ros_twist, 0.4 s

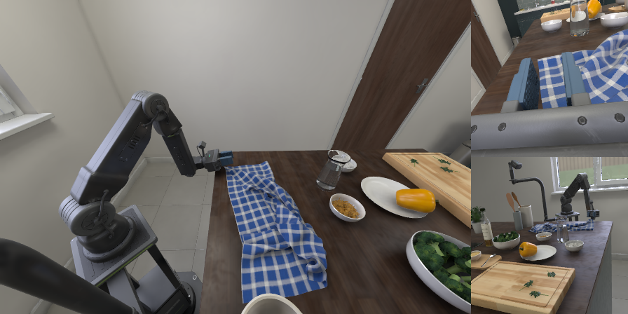R 475 -37 77, 67 -72 21, -73 -68 0, 29. Camera 83 -440 492, 59 55 -59, 69 -73 0

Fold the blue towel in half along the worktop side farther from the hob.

twist: {linear: {x: -0.004, y: 0.004, z: 0.009}, angular: {x: 0.06, y: 0.05, z: 0.00}}
gripper: {position: 0.034}
